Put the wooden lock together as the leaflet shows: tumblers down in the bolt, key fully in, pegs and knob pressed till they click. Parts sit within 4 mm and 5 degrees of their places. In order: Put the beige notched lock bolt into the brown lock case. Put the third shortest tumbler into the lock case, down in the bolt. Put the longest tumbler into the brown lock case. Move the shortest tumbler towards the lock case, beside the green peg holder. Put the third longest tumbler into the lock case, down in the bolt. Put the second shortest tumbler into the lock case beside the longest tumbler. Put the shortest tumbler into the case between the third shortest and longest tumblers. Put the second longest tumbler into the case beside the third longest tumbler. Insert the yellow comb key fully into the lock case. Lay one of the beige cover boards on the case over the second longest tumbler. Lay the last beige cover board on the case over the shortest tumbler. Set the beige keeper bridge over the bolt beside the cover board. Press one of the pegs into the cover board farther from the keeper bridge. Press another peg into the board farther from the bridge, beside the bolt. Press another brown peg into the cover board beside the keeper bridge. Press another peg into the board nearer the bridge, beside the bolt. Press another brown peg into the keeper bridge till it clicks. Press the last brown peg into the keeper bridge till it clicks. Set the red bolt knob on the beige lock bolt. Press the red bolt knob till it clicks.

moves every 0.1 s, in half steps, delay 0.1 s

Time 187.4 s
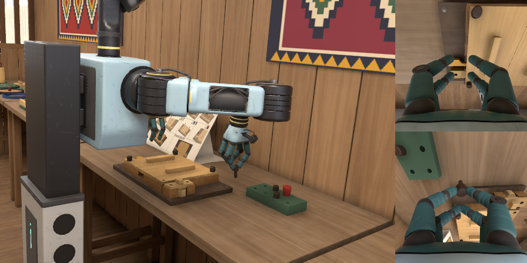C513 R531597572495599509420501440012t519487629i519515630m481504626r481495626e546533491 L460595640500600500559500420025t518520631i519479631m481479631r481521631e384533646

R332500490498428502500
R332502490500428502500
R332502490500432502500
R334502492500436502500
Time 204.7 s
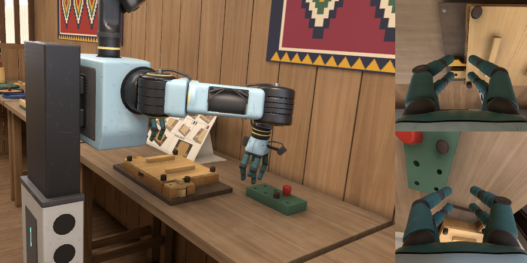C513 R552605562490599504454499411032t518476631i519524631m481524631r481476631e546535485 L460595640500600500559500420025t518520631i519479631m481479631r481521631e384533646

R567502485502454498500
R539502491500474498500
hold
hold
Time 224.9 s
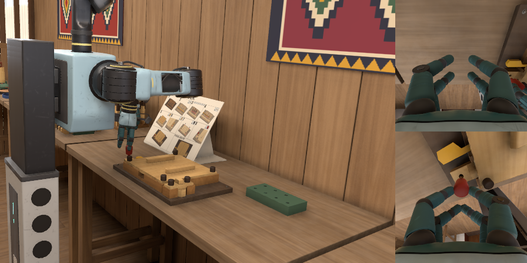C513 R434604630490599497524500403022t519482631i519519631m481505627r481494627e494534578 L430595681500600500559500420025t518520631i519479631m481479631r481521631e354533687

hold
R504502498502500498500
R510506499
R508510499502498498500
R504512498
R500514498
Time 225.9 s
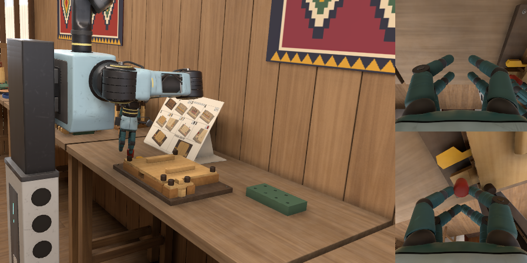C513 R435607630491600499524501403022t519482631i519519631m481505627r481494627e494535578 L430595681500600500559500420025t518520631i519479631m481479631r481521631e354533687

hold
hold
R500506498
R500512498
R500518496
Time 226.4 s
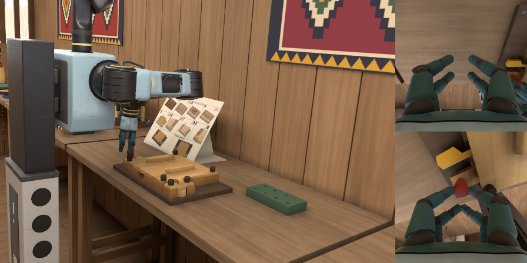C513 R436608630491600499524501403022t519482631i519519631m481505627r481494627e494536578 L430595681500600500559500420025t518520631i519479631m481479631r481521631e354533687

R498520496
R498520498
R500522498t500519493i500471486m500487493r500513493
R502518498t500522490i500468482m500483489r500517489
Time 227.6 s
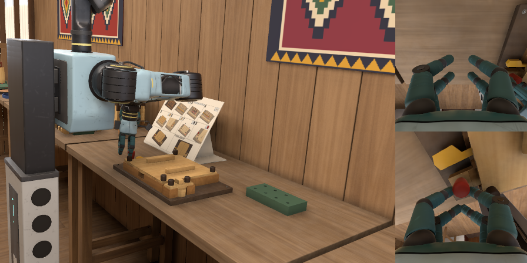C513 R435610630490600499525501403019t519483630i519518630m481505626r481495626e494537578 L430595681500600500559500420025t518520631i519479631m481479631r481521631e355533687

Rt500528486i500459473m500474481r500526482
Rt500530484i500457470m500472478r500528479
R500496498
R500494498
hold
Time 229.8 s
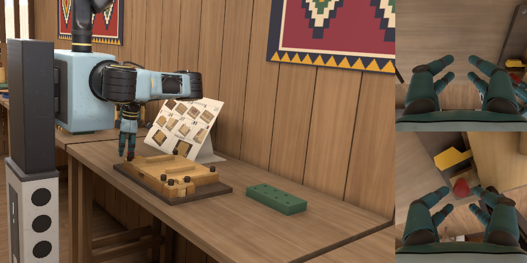C513 R436610630491600499524501403041t519472631i519529631m481524631r481476630e494537578 L430595681500600500559500420025t518520631i519479631m481479631r481521631e354533687

R504490496
Rm500501500
hold
hold
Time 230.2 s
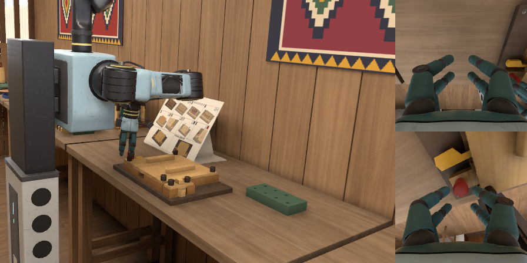C513 R436608630490599498524501403038t519473631i519527631m481527631r481473631e494536578 L430595681500600500559500420025t518520631i519479631m481479631r481521631e354533687

R502500498
R502502498
hold
hold
hold
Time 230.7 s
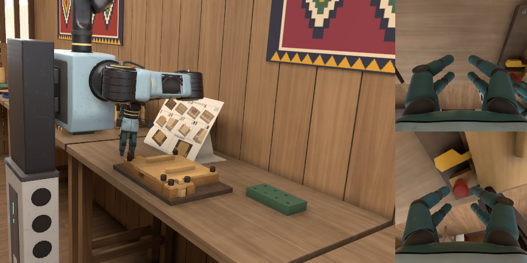C513 R436609630490599498524500403038t519473631i519527631m481527631r481473631e494536578 L430595681500600500559500420025t518520631i519479631m481479631r481521631e354533687

R500500498t500506500i500494500m500494500r500506500
R500502498t500512500i500488500m500487500r500512500
Rt500512500i500488500r500512500
Rt500511500i500488500m500488500r500512500
Rt500510496i500483493m500485494r500515494
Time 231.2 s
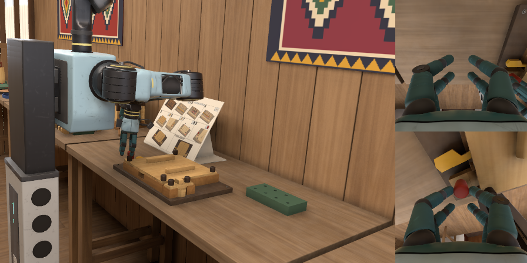C513 R437609630490599498524500403024t519480632i519521632m481518631r481481631e494537578 L430595681500600500559500420025t518520631i519479631m481479631r481521631e354533687

Rt500521489i500466481m500472483r500528483
Rt500528483i500457470m500466474r500534474
Rm500473479r500527479
Ri500458470m500474479
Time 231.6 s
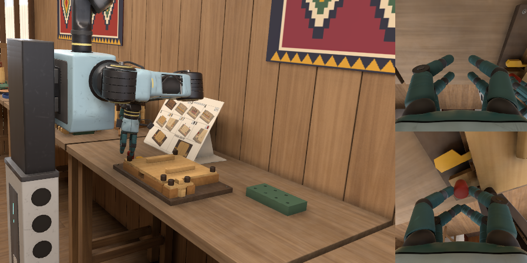C513 R437609630490599498524500403021t519482630i519519631m481505626r481495626e494537578 L430595681500600500559500420025t518520631i519479631m481479631r481521631e354533687

R498500498
R498506498
R498512498
R498518498
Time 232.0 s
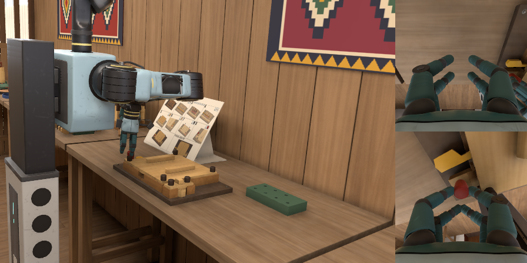C513 R436609630490599498524500403021t519482630i519519631m481505626r481495626e494537578 L430595681500600500559500420025t518520631i519479631m481479631r481521631e354533687

R498522496
R498522496498500500500
R498518496
R498510496
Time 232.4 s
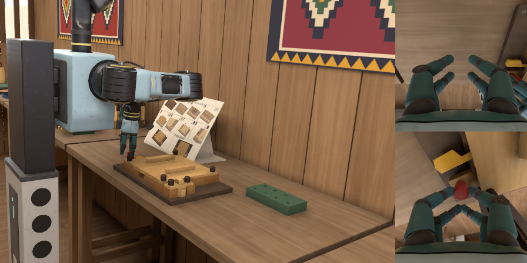C513 R437610630491600498524500403020t519482629i519518630m481505626r481495626e494537578 L430594681500600500559500420025t518520631i519479631m481479631r481521631e355533687

R498500496
hold
R498500496
hold
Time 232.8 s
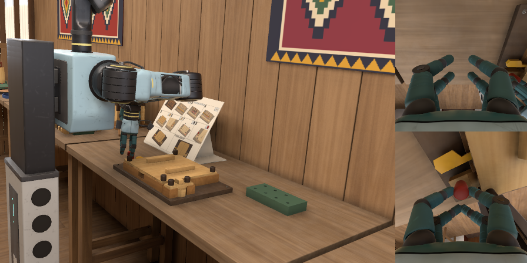C513 R437610630491600497524500403020t519482629i519518630m481505626r481495626e494537578 L430595681500600500559500420025t518520631i519479631m481479631r481521631e355533687

hold
R498498496
R498496496
R498494496
hold
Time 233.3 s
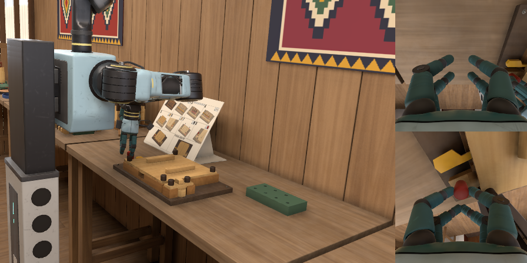C513 R436610630490599497524499403020t519482629i519518630m481505626r481495626e494537578 L430595681500600500559500420025t518520631i519479631m481479631r481521631e354533687

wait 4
R498494496
hold
hold
hold
R498492496
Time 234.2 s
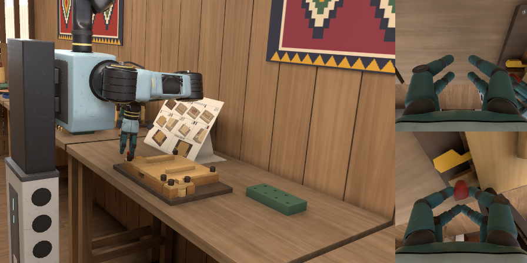C513 R436610630490599497524499403021t519482629i519518630m481505626r481495626e494537578 L430595681500600500559500420025t518520631i519479631m481479631r481521631e354533687

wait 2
R498496496t500515494i500476489m500486491r500514491
R498500496t500500499i500499500m500501500r500501500
Rt500498500i500502500m500502500r500498500
Rt500496500i500504500m500503500r500496500
Rt500492501i500508500m500514502r500486502
Rt499490501i500509500m500516503r500484503
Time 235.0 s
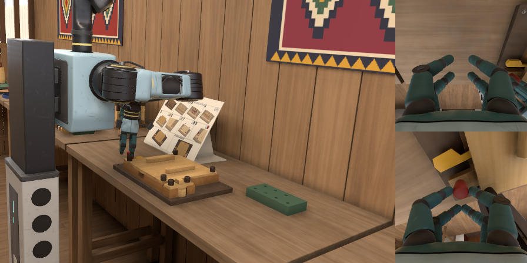C513 R436610630490599497524500403027t519479629i519521630m481508627r481493627e494537578 L430594681500600500559500420025t518520631i519479631m481479631r481521631e354533687

R500500498t499493501i500505500m500516503r500484503
R500498498t499499501m500511503r500489503
R500482498r500493502
R500460498m500504501
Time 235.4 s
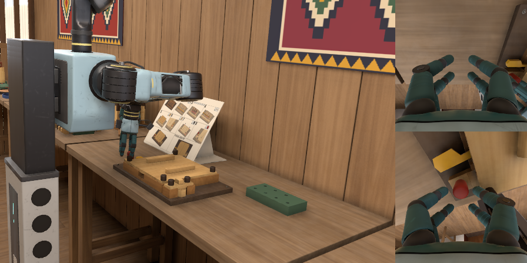C513 R436610630490599497524500403042t518470631i519528631m481524630r481476630e494537578 L430595681500600500559500420025t518520631i519479631m481479631r481521631e354533687

R500426496
R503400492i500500501
R507388480m500501500r500499500
R514388469
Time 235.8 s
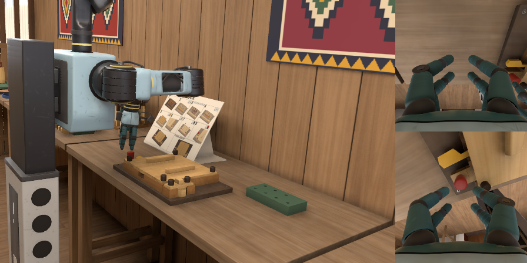C513 R436600630490599497524500403040t518472631i519528631m481527631r481473631e495532577 L430595681500600500559500420025t518520631i519479631m481479631r481521631e354533687

R521406453
R528428442
R531456438
R528478442
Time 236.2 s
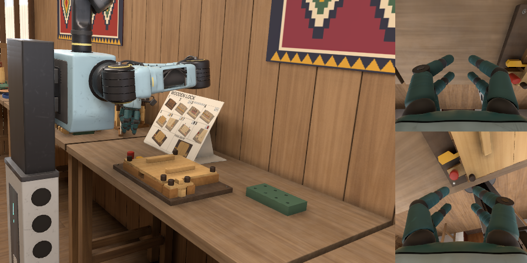C513 R439584624490599498524500403040t518472631i519528631m481528631r481472631e500525572 L430595681500600500559500420025t518520631i519479631m481479631r481521631e354533687

R519492459
hold
hold
hold
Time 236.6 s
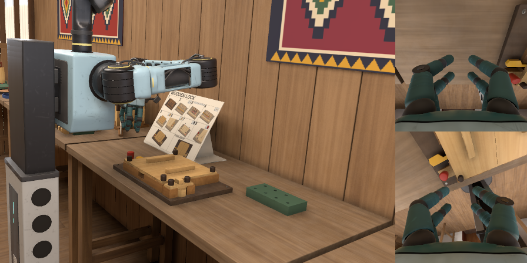C513 R443581617490599498524500403040t518472631i519528631m481528631r481472631e504524566 L430595681500600500559500420025t518520631i519479631m481479631r481521631e354533687

hold
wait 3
R500500496
R500502496
hold
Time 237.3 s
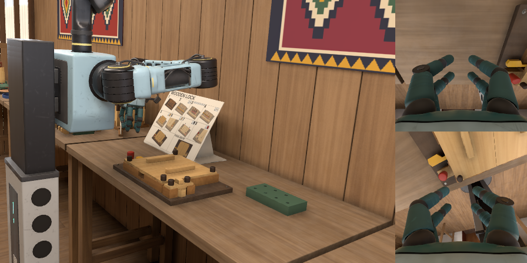C513 R443581616490599497524500403040t518472631i519528631m481528631r481472631e504524566 L430595681500600500559500420025t518520631i519479631m481479631r481521631e354533687

hold
hold
hold
R500498498
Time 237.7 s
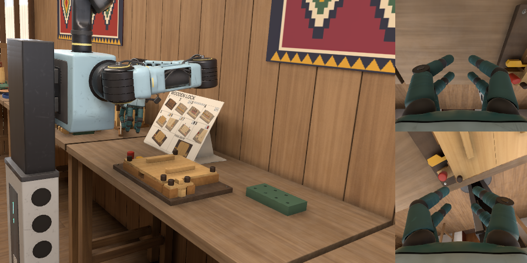C513 R443582616490599497524500403040t518472631i519528631m481528631r481472631e504524565 L430595681500600500559500420025t518520631i519479631m481479631r481521631e354533687

hold
hold
hold
hold
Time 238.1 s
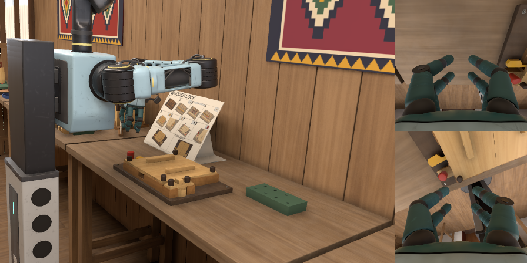C513 R443582616490599497524499403040t518472631i519528631m481528631r481472631e504524565 L430595681500600500559500420025t518520631i519479631m481479631r481521631e354533687

hold
hold
hold
hold
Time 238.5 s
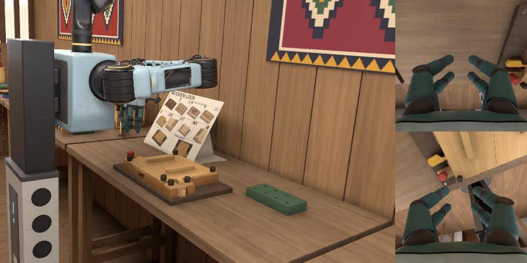C513 R443581616490599497524500403040t518472631i519528631m481528631r481472631e504524565 L430595681500600500559500420025t518520631i519479631m481479631r481521631e354533687

done
